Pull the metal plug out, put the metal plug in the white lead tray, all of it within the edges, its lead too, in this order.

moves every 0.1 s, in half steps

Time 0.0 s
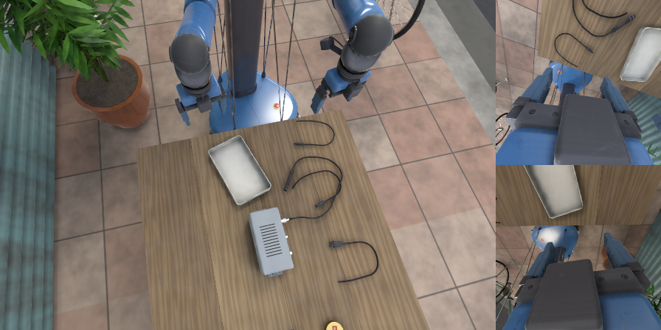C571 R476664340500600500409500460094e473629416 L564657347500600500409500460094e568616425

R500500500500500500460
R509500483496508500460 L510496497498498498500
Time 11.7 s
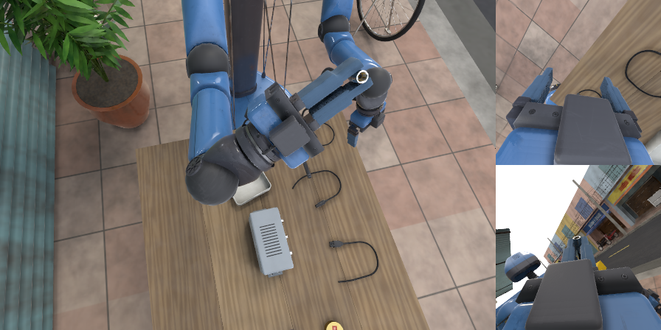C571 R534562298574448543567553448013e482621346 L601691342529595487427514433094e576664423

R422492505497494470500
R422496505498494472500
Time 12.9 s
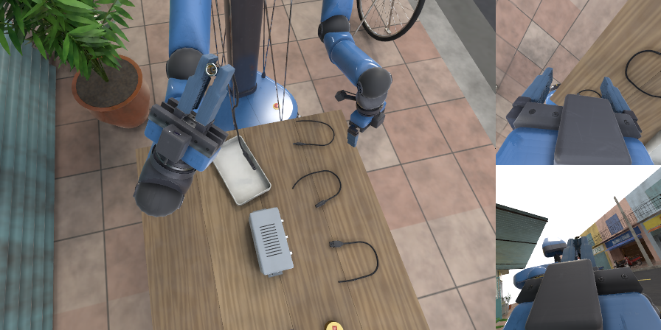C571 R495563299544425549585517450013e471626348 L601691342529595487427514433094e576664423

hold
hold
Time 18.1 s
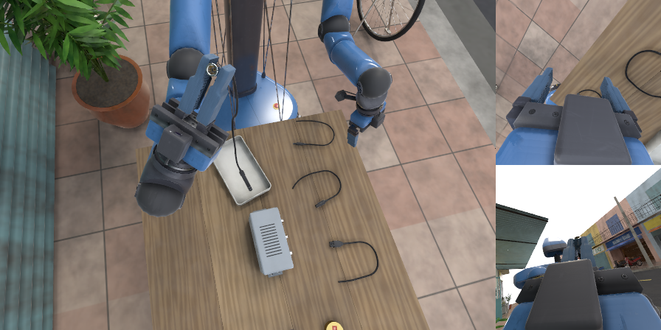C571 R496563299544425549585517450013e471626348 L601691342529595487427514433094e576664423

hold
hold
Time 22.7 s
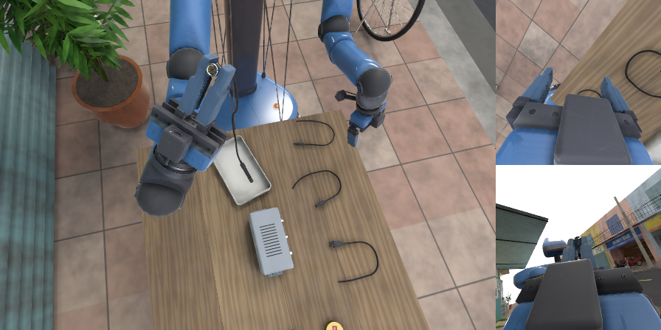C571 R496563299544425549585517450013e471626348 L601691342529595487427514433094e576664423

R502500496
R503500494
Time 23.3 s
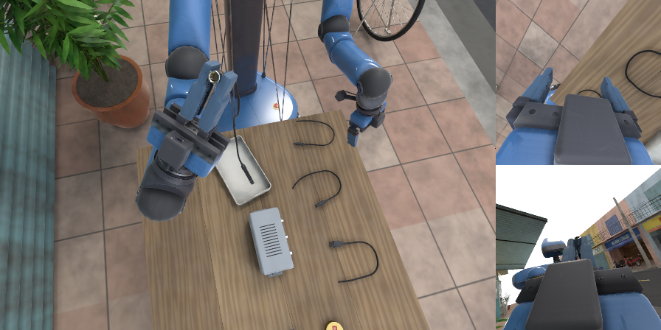C571 R496564297545425549584517449013e471624347 L601691342529595487427514433094e576664423

R503502492
R503500492
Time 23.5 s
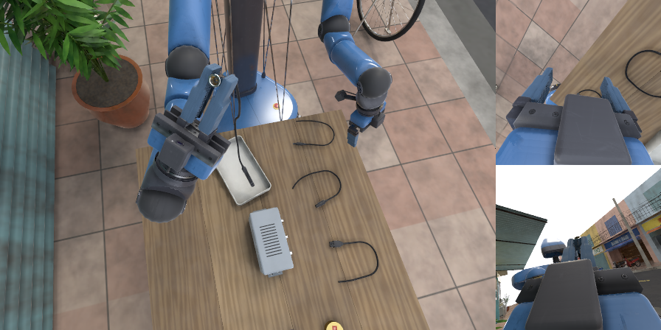C571 R497564296545425548584517449013e471623346 L601691342529595487427514433094e576664423

R503500494
R501500494502502502500
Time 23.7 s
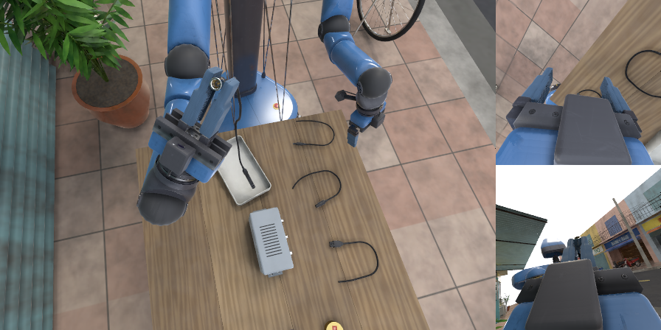C571 R497564295545425548584517449013e471621346 L601691342529595487427514433094e576664423

R501500494
R501502494500502500500
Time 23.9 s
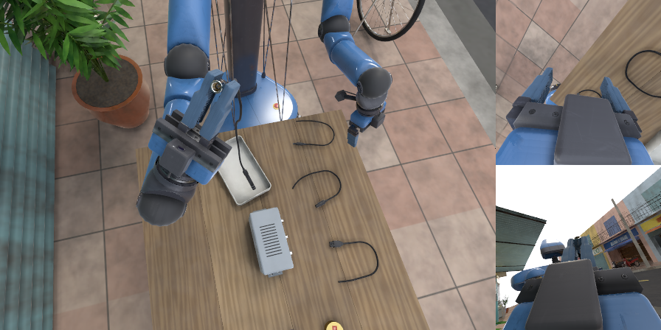C571 R497564294546425547584518448013e471621346 L601691342529595487427514433094e576664423

R502500496
R502504498
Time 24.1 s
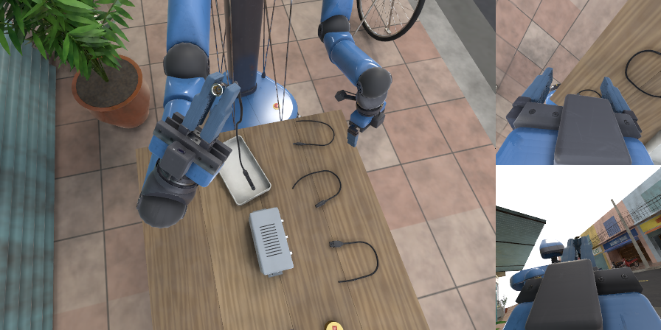C571 R497565294546425547583518448013e471620345 L601691342529595487427514433094e576664423

R502532500
R498560502498502502500
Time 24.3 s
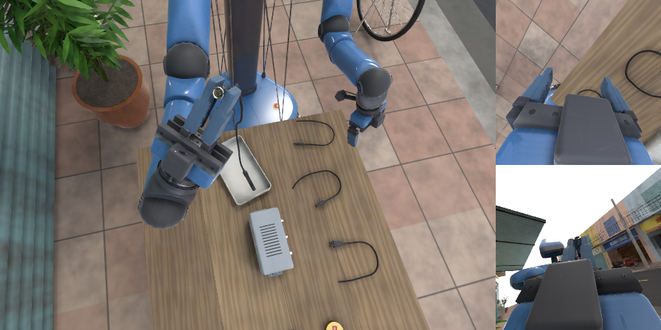C571 R497568294546425547583518448013e471620345 L601691342529595487427514433094e576664423

R489564515491510509500
R480550530481520518500
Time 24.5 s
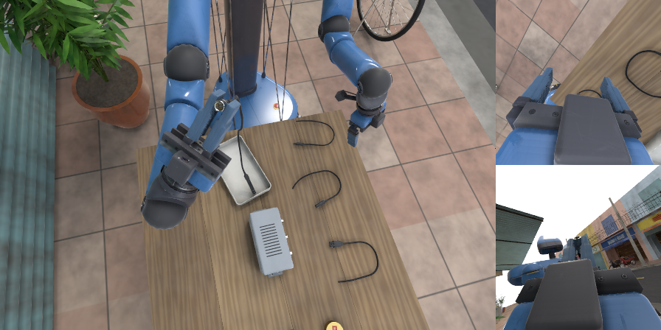C571 R497575295550428548581519444013e470623347 L602691342529595488427514433094e576664423

R479538534476528524500
R481530532474532528500
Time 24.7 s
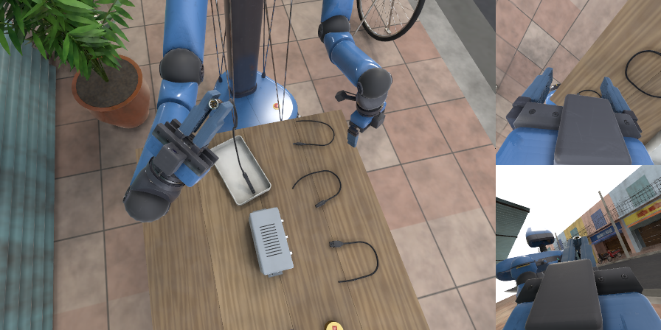C571 R494580298561437548573521434013e465629349 L601691342529595488427514433094e576664423

R482532524479534532500
R481538518483534534500
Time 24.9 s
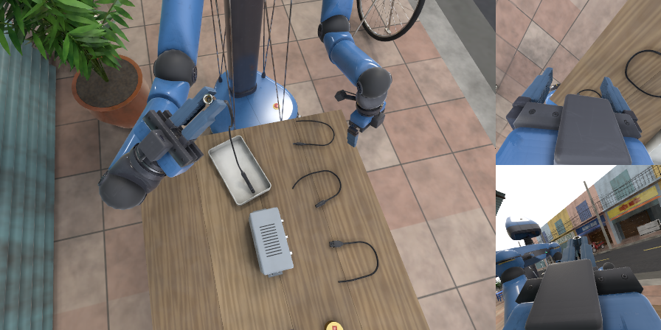C571 R492583301574449544561523424013e461633352 L601691342529595487427514433094e576664423

R483548511487532537500
R485556507495530541500
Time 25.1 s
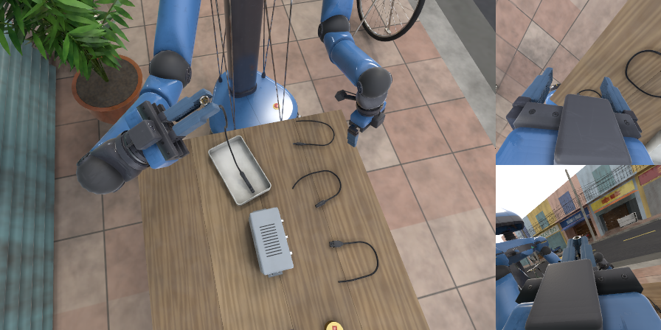C571 R490588303586463536547526416013e456637355 L601691342529595487427514433094e576664423

R492564505506526542500
R500570504514524541500
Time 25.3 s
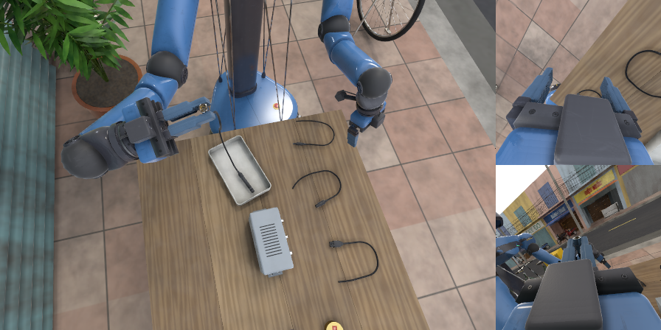C571 R489596303594476526533534412013e453641359 L601691342529595487427514433094e576664423

R510576503522520540500
R518580500527520538500
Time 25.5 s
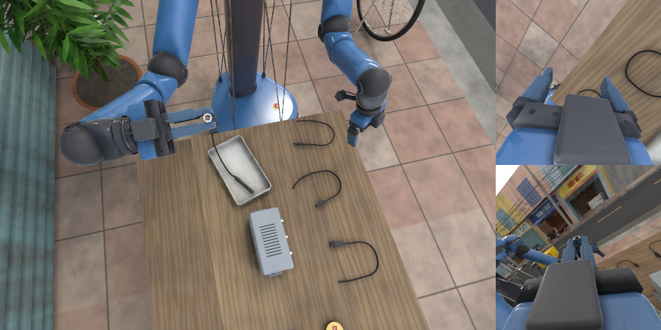C571 R490604303598490516519546413013e453646363 L601691342529595487427514433094e576664423

R522580494529520538500
R521580490531520535500
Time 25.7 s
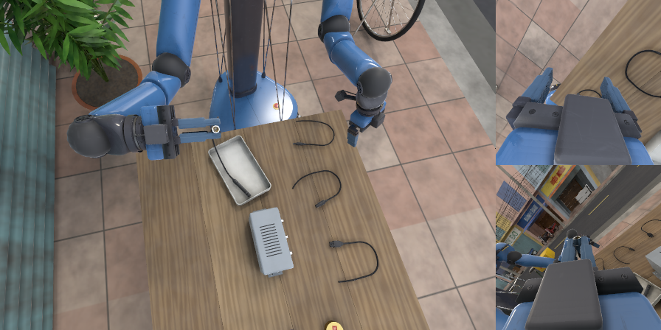C571 R493613303600502508505557418013e454650366 L601691342529595487427514433094e576664423

R519580486533522533500
R517580483531524531500
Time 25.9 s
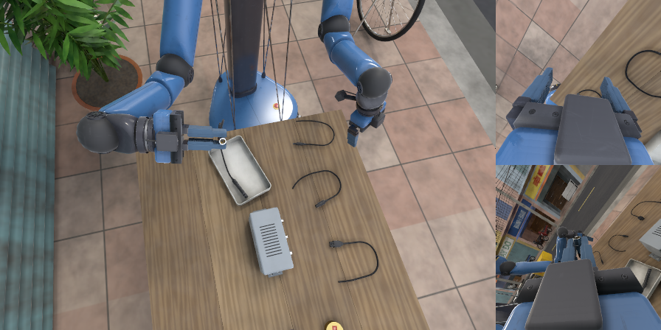C571 R495622301599514501491567426013e455653368 L601691342529595487427514433094e576664423

R508578481531526531500
R500576480531530529500
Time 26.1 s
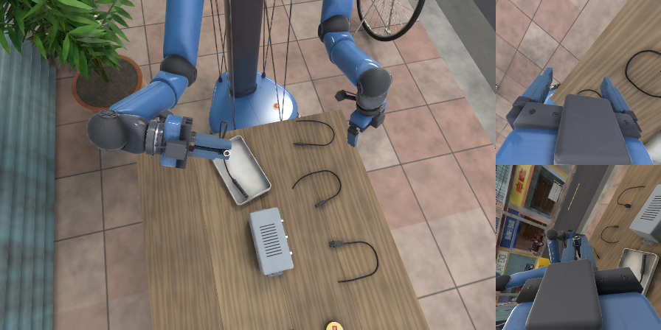C571 R496631299596527493475573436013e457655370 L601691342529595487427514433094e576664423

R490574477529532530500
R482572475526534528500
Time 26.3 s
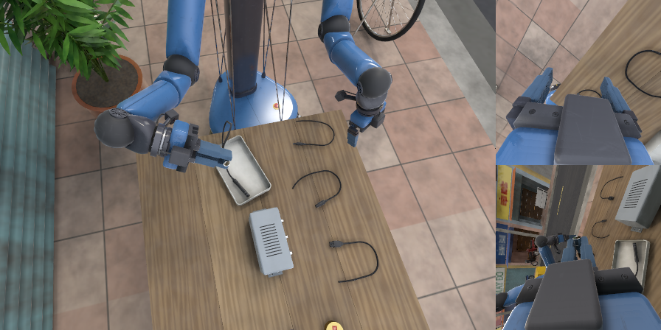C571 R495640296591538485460576449013e458657372 L601691342529595487427514433094e576664423

R472572476524536526500
R464570477524536526500
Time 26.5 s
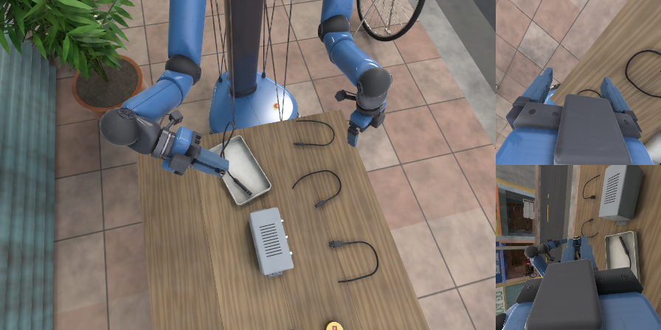C571 R492648294584549478446576463013e459659374 L601691342529595487427514433094e576664423

R456568478524538526500
R452564480520540524500
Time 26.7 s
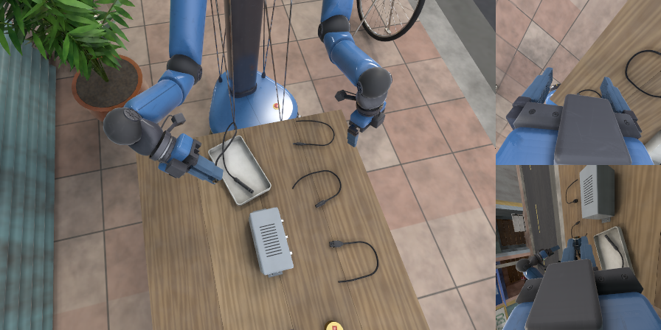C571 R487656291575559471435573479013e459660376 L601691342529595487427514433094e576664423

R446562481518542525500
R442560483518544525500
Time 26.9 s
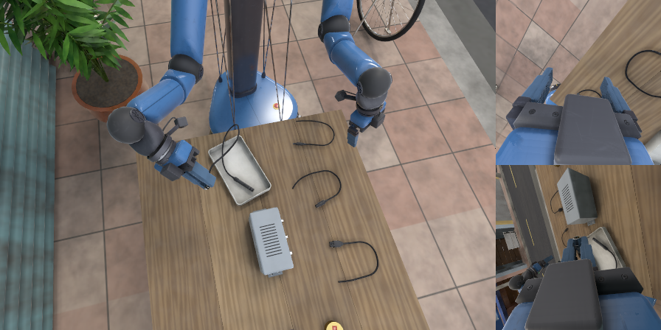C571 R481663289564568465426567495013e460662378 L601691342529595487427514433094e576664423

R439558485516544523500
R437556485512544523500
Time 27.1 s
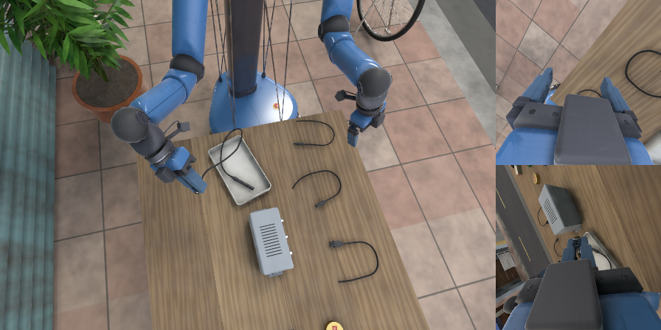C571 R475670287552575459421561512013e460663380 L601691342529595487427514433094e576664423

R435550488510544523500
R433546492510546521500
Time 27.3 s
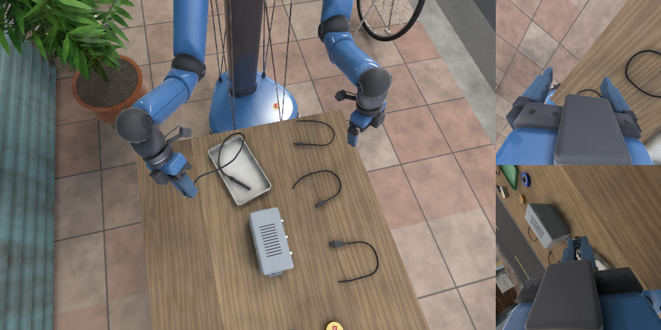C571 R467675286538581455420553528013e461664381 L601691342529595487427514433094e576664423

R433540496506548522500
R438534499504548520500
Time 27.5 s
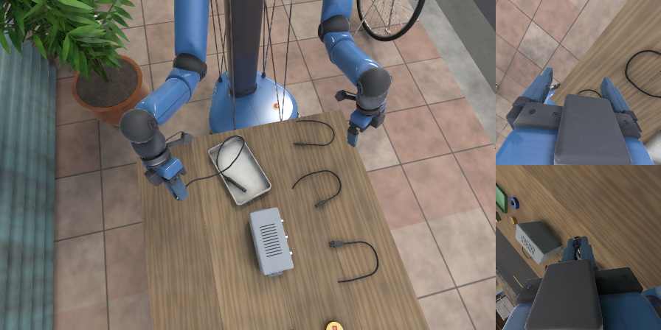C571 R460680285522585452423546544013e462666383 L601691342529595487427514433094e576664423

R442528505504548518500
R449520510504548518500
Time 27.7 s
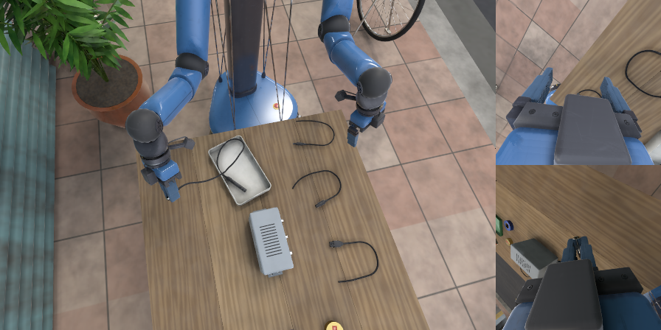C571 R453683285508587450430540559013e463667385 L601691342529595487427514433094e576664423

R462510523501548516500
R479498538501548514500
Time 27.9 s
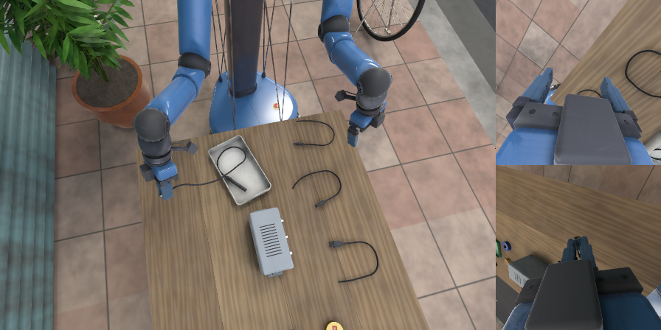C571 R448685288493587451439535571013e465668387 L601691342529595487427514433094e576664423

R509484557503548510500
R536472571502548504500
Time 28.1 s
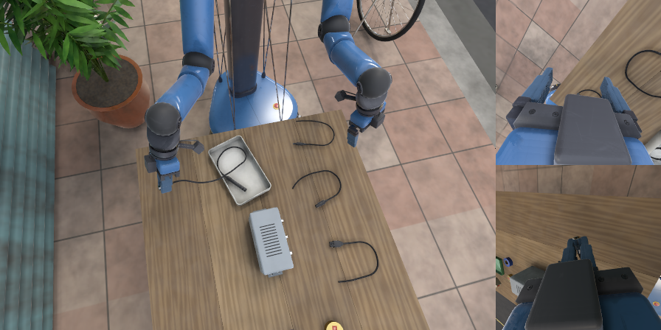C571 R449683294481587454452533582013e468670391 L601691342529595488427514433094e576664423

R556470573500546496500
R568474568497542492500
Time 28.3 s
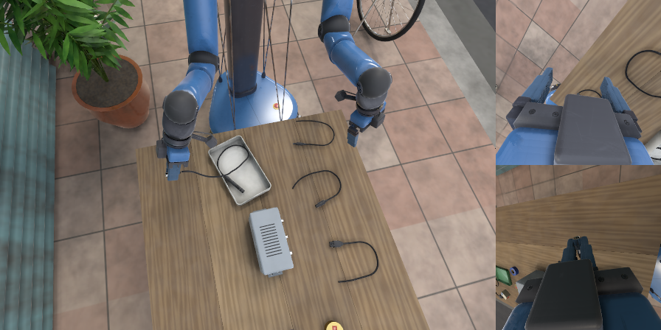C571 R455680302473587458468534589013e472672394 L601691342529595488427514433094e576664423

R569486558493542491500
R566498545489546489500
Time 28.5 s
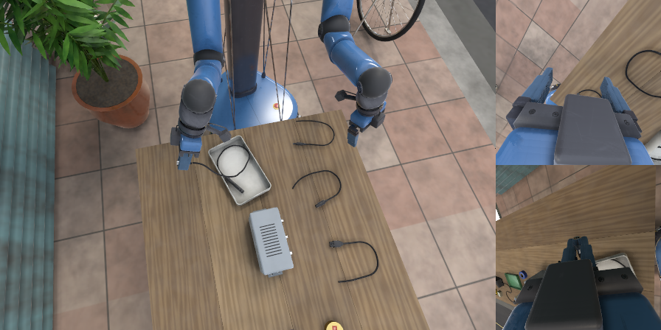C571 R462678308469586460484537591013e475673397 L602691342529595487427514433094e576664423

R555512531485548489500
R544522520485548489500
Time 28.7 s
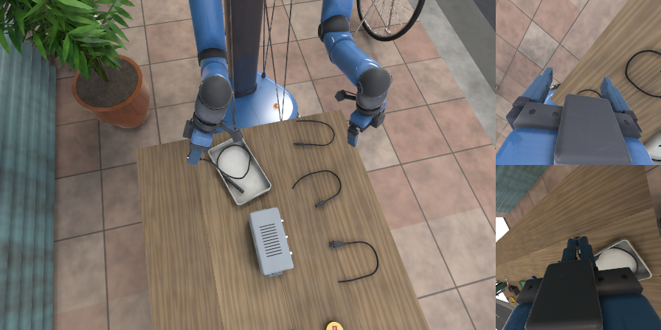C571 R468679312465585461503543590013e478674400 L601691342529595487427514433094e576664423

R537532515485548491500
R531538513485548493500
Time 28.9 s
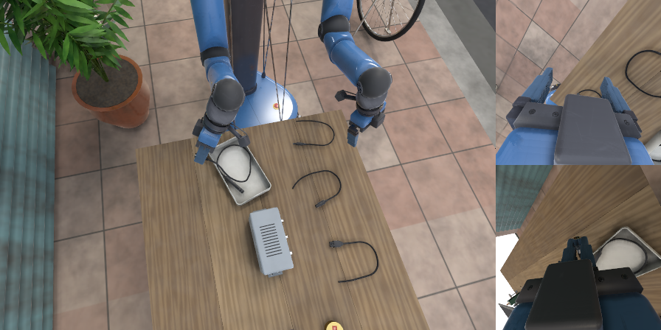C571 R472683314461584463521547586013e480675402 L601691342529595487427514433094e576664423

R527544516487548491500
R526550518489548489500
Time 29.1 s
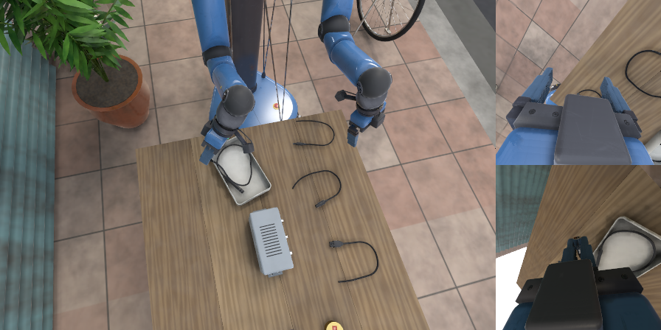C571 R475688315457584466538551577013e481675403 L601691342529595487427514433094e576664423

R526558522491548489500
R524564524493544487500
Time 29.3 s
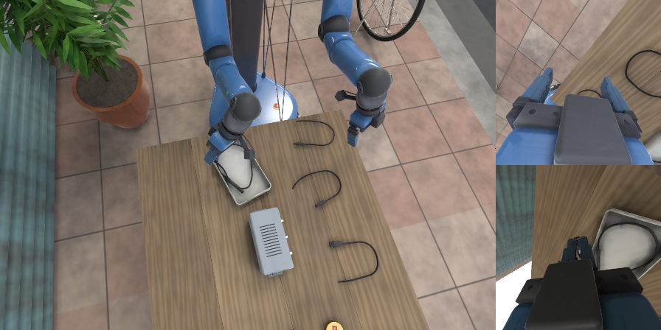C571 R478694318454584472553551567013e482675404 L601691342529595487427514433094e576664423

R522558524495536484500
R518546521497528484500
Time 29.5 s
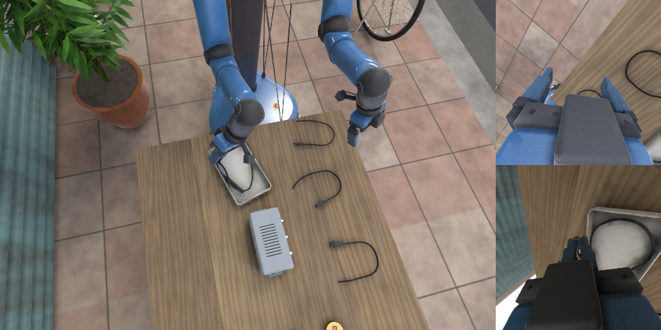C571 R481701320455586477565550557013e482676405 L602691342529595487427514433094e576664423

R511526513499514490500
R504508506502504496500
